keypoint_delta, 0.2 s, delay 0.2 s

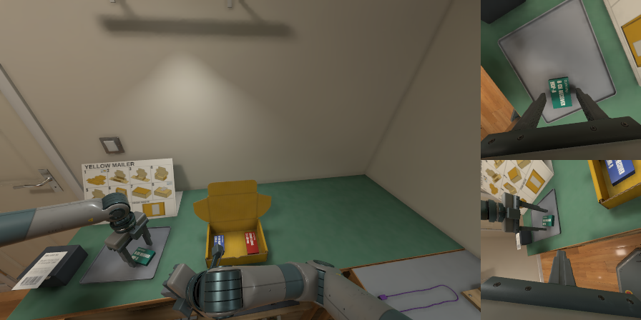R -209 562 200, -68 69 24, 65 72 -24, 0. L -393 646 354, 0 100 -1, 25 1 97, 76. Base. Camera 683, 0 52 86, 100 0 0

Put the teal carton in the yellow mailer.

R500501500 L500518501499500500501501500 B500500500
